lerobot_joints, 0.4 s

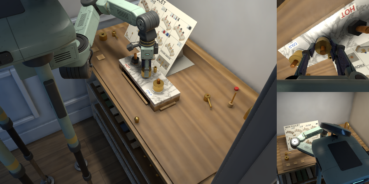R joints -60 101 68 137 66 97 129, 520 -61 105, 0 0 -100, 50 87 0, 45. Torso joints 614. Base. Camera 80 -755 838, 34 59 -73, 87 -50 0
{"j1.pos": -59.5, "j2.pos": 100.8, "j3.pos": 67.5, "j4.pos": 136.9, "j5.pos": 66.1, "j6.pos": 96.8, "j7.pos": 129.0, "grip.pos": 38, "t1.pos": 614.4, "forward.pos": 0.0, "left.pos": 0.0, "turn_left.pos": 0.0}

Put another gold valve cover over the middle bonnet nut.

{"j1.pos": -59.5, "j2.pos": 100.7, "j3.pos": 67.7, "j4.pos": 137.0, "j5.pos": 66.2, "j6.pos": 96.7, "j7.pos": 129.0, "grip.pos": 52, "t1.pos": 614.4, "forward.pos": 0.0, "left.pos": -0.2, "turn_left.pos": 0.0}
